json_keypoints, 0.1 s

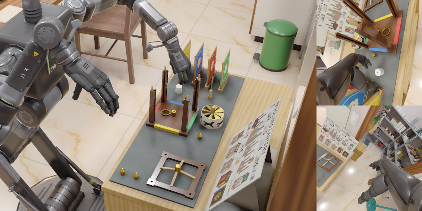R 415 -359 1366, 0 0 -100, 100 0 0, 96, tips 15 -12 123, 21 106 124, 4 106 125, -13 107 122, -28 104 102. L 425 403 938, 1 32 -95, -75 63 20, 52, tips 15 -14 124, 24 -80 125, 6 -80 125, -10 -40 66, -21 -39 60. Base. Camera 867 -1164 2119, -25 73 -64, 94 35 3
{"right": {"points": [415.0, -359.3, 1486.1, 356.8, -359.3, 1366.2, 472.8, -359.2, 1366.1], "thumb": [14.9, -12.0, 123.1], "index": [21.1, 105.6, 124.2], "middle": [3.9, 106.3, 125.3], "ring": [-12.5, 106.7, 121.6], "little": [-28.2, 104.3, 102.2]}, "left": {"points": [423.9, 364.6, 1051.9, 398.3, 425.5, 945.5, 451.9, 380.3, 930.8], "thumb": [15.0, -13.9, 124.1], "index": [23.7, -80.5, 125.0], "middle": [6.1, -80.4, 125.1], "ring": [-10.1, -40.4, 66.4], "little": [-21.4, -39.3, 60.1]}, "base": [0.0, 0.0, 0.000]}

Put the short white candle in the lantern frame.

{"right": {"points": [415.3, -359.4, 1486.1, 357.0, -359.2, 1366.2, 473.0, -359.1, 1365.9]}, "left": {"points": [423.8, 367.4, 1023.7, 398.5, 429.0, 917.6, 451.9, 383.7, 902.7], "thumb": [15.2, -13.9, 123.9], "middle": [6.1, -80.6, 125.8], "ring": [-10.1, -40.4, 66.5], "little": [-21.1, -39.3, 60.1]}, "base": [0.1, 0.0, 0.000]}
